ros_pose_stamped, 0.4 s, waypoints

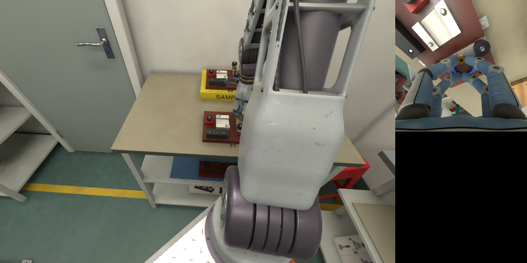R 578 -334 76, -8 -3 -100, 30 -95 1, 11, tips 18 -13 146, 18 14 147, -18 6 144, -18 -7 144. Base. Camera 287 141 543, 52 -42 -74, -63 -78 0
pose: {position: {x: 0.5783, y: -0.3342, z: 0.0760}, orientation: {x: 0.987, y: 0.152, z: -0.043, w: 0.010}}
gripper: {position: 0.0110}
thumb: {thumb_x: 0.0179, thumb_y: -0.0130, thumb_z: 0.1460}
index: {index_x: 0.0184, index_y: 0.0140, index_z: 0.1465}
middle: {middle_x: -0.0184, middle_y: 0.0064, middle_z: 0.1439}
ring: {ring_x: -0.0184, ring_y: -0.0065, ring_z: 0.1438}
base: {forward: 0.0000, left: 0.0000, turn_left: 0.000}

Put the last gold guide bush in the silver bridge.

pose: {position: {x: 0.5765, y: -0.3343, z: 0.0723}, orientation: {x: 0.988, y: 0.152, z: -0.016, w: 0.011}}
gripper: {position: 0.0000}
thumb: {thumb_x: 0.0179, thumb_y: -0.0059, thumb_z: 0.1433}
index: {index_x: 0.0184, index_y: 0.0041, index_z: 0.1421}
middle: {middle_x: -0.0184, middle_y: 0.0035, middle_z: 0.1423}
ring: {ring_x: -0.0184, ring_y: -0.0036, ring_z: 0.1422}
base: {forward: -0.0001, left: -0.0001, turn_left: -0.001}
